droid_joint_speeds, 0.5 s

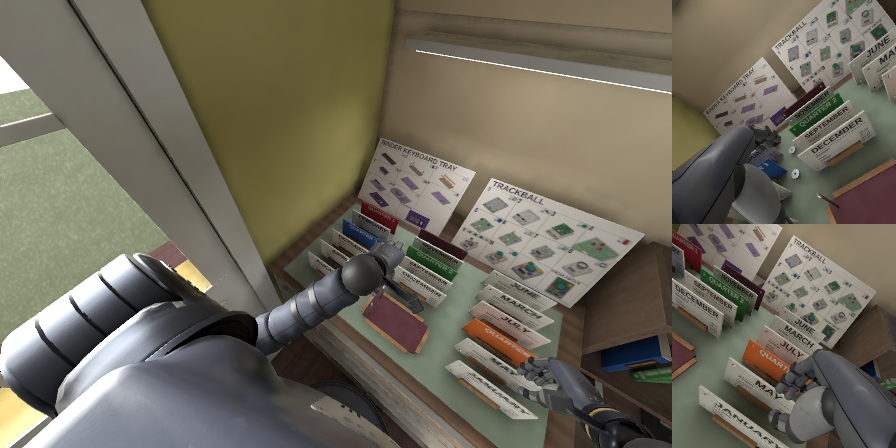R joints -16 14 12 136 26 -83 7, 381 -257 155, 0 17 -99, 100 0 0, 20, tips 15 29 125, 21 65 126, 4 64 125, -13 65 122, -28 67 109. L joints 3 10 -32 130 -12 -85 27, 443 86 183, 17 0 -98, -98 9 -17, 96, tips 15 19 119, 21 -112 120, 4 -114 121, -13 -114 117, -28 -111 98. Torso joints 865. Base. Head 33 49. Camera 116 42 723, 55 36 -75, 54 -84 0

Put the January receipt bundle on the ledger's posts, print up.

[0.01, 0.00, -0.01, 0.00, -0.01, 0.00, 0.00, 0.79, 0.000, 0.000, 0.000, 0.000, 0.000, 0.000, 0.000, 0.000, 0.000, 0.000, 0.000, 0.000, 0.000, 0.000, 0.000, 0.00, 0.01, 0.01, 0.00, 0.01, 0.00, 0.00, 0.00, 0.000, 0.000, 0.000, 0.000, 0.000, 0.000, 0.000, 0.000, 0.000, 0.000, 0.000, 0.000, 0.000, 0.000, 0.000, 0.000, 0.000, 0.000, -0.197, 0.00, 0.00]
